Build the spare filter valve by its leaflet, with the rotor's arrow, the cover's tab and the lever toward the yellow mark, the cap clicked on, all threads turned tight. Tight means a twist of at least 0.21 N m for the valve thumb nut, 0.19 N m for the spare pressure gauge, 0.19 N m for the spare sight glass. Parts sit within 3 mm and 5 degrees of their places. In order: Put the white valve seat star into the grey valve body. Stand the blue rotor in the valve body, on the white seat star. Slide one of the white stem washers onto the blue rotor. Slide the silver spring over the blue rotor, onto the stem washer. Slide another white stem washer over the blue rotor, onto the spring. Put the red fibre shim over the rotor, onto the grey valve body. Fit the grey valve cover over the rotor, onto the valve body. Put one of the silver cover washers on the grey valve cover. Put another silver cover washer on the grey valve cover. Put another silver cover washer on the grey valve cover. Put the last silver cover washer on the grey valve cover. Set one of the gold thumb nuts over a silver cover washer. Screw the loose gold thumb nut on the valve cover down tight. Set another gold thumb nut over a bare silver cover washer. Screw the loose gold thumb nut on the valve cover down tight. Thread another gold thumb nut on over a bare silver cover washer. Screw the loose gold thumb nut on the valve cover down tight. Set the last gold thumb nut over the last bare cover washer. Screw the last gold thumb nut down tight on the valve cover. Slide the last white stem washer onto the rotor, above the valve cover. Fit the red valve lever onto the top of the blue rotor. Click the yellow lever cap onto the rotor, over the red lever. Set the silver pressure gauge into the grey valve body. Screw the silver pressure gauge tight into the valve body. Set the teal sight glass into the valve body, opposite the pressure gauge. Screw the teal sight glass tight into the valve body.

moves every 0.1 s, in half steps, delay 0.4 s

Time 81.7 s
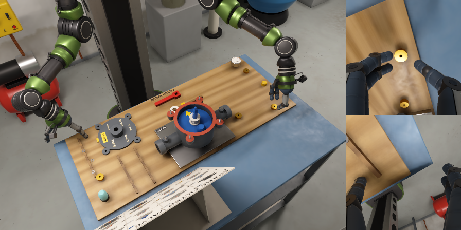C552 R383720394490599499401490491126t500426646i512573647m488573647e399649474 L599713424500600500511500401036t500527646i512474646m488475646e535632497

R499466502
R499478502
hold
hold
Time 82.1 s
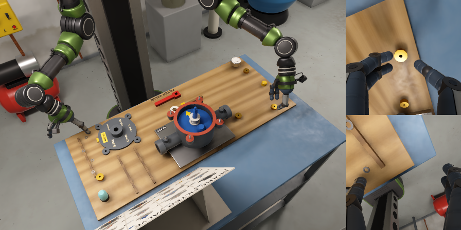C552 R385718399490599499401490491126t500426646i512573647m488573647e401649479 L599713424500600500511500401036t500527646i512474646m488475646e535632497

hold
R498498499
R498490499e498490495 L499488502e503488499
R497474501e499476497 L499474502e503474499
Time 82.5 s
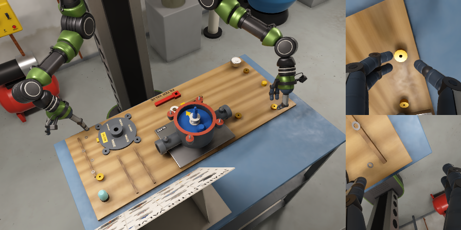C552 R385714399490599499401490491126t500426646i512573647m488573647e401649479 L599713424500600500511500401036t500527646i512474646m488475646e535632497

R499456502e499460497 L499454502e501460498
R499442502e500452500 L497442501e500454500
R499440502e499450497 L497438501e500450500
R499444502e499450497 L497442501e501450498
R499450502e499450497 L499448502e503448499
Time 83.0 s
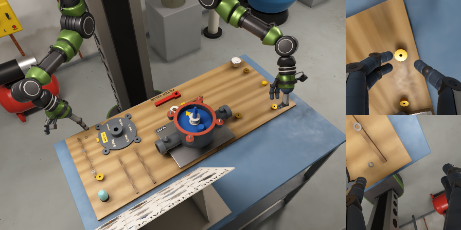C552 R385712399490599499401490491126t500426646i512573647m488573647e401647479 L599712424500600500511500401036t500527646i512474646m488475646e535631497

R499452502e499450497 L499452502e503448497
R499456502e499450497 L499454502e503446497
R499466502e499454497 L499464502e507448494
hold
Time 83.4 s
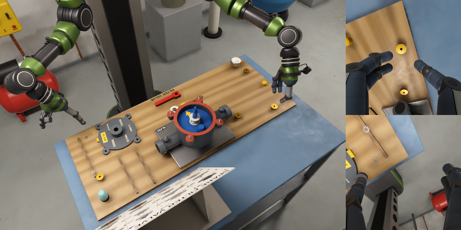C552 R385701399490599499401490491126t500426646i512573647m488573647e401638479 L599701424500600500511500401036t500527646i512474646m488475646e534622497

hold
hold
hold
hold
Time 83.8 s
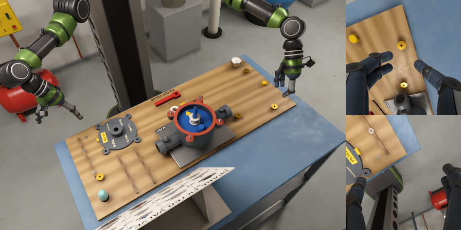C552 R385693399490599499401490491126t500426646i512573647m488573647e401629479 L599693424500600500511500401036t500527646i512474646m488475646e535613497

hold
R525506503503484499500t500506500i500495500m500495500
R552514504503470497500t500512500i500489500m500489500
R572522503503460497500t500511500i500489500m500489500
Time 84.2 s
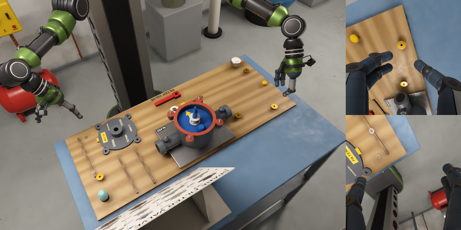C552 R385693399490599499401490491126t500426646i512573647m488573647e401628479 L599693424500600500511500401036t500527646i512474646m488475646e535612497

R576524504504456495500t500510499i500490499m500490499
R578524505504456495500t500510499i500490499m500490499
R578524505504456495500t500511500i500489500m500490500
R578524505502456494500t500512500i500488500m500488500
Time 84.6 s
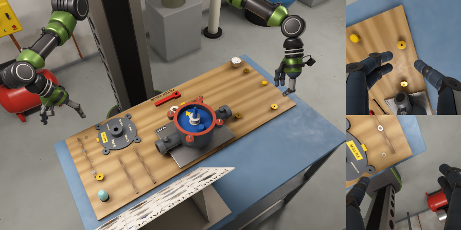C552 R391694399490600499403491480114t500434646i512565647m488565647e401628479 L599693424500600500511500401036t500527646i512474646m488475646e535612497

R576524504503456493500t500512500i500488500m500488500
R576524504503456493500t500512500i500488500m500488500
R576524504502456494500t500503500i500498500m500498500
R576524504500456494500t500513498i500490499m500490499
